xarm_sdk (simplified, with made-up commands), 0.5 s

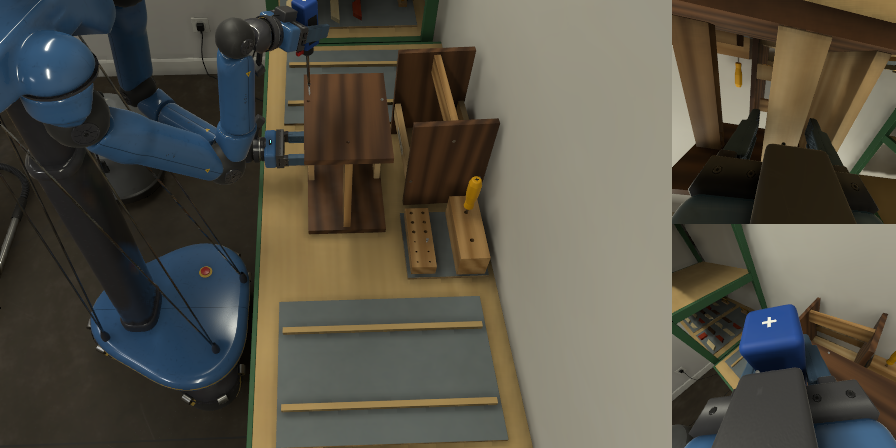R 505 91 483, 66 66 -36, 71 -70 2, 46. L 490 77 120, 100 2 -1, -2 100 0, 66. Base. Camera 527 -1026 1278, 1 59 -80, 100 -2 0
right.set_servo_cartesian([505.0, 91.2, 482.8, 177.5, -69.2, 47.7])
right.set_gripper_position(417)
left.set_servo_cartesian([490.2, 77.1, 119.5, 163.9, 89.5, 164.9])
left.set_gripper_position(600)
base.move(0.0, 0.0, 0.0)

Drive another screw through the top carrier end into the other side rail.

right.set_servo_cartesian([502.3, 93.4, 470.7, 179.6, -69.3, 45.9])
right.set_gripper_position(331)
left.set_servo_cartesian([490.3, 76.6, 119.5, 161.0, 89.4, 162.0])
base.move(0.0, -0.1, 0.0)
